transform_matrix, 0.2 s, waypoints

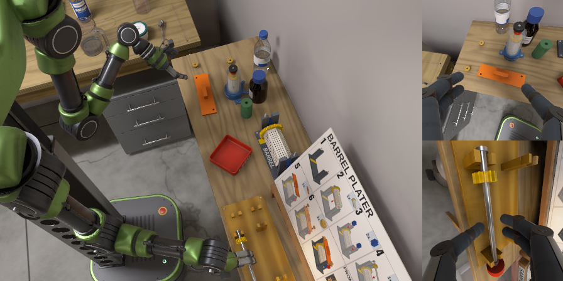R 535 -325 48, 63 12 -77, 75 14 64, 26, tips 0 -21 146, 12 21 147, -12 22 146. L 379 382 217, 54 30 -79, 31 -94 -14, 92, tips 0 56 145, 12 -54 146, -12 -54 146. Base. Camera 492 -590 1356, -2 49 -87, 99 -9 -7
right matrix: -0.186 0.752 0.632 0.535 0.982 0.141 0.121 -0.325 0.002 0.644 -0.765 0.048; gripper: 0.026; thumb: 0.000 -0.021 0.146; index: 0.012 0.021 0.147; middle: -0.012 0.022 0.146
left matrix: 0.780 0.314 0.542 0.379 0.174 -0.940 0.295 0.382 0.602 -0.136 -0.787 0.217; gripper: 0.092; thumb: 0.000 0.056 0.145; index: 0.012 -0.054 0.146; middle: -0.012 -0.054 0.146
base: 0.000 0.000 0.000

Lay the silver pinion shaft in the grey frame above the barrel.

right matrix: -0.186 0.751 0.633 0.540 0.982 0.142 0.121 -0.323 0.001 0.644 -0.765 0.035; gripper: 0.016; thumb: 0.000 -0.015 0.146; index: 0.012 0.015 0.147; middle: -0.012 0.017 0.146
left matrix: 0.779 0.315 0.542 0.379 0.174 -0.940 0.295 0.382 0.602 -0.135 -0.787 0.217; gripper: 0.093
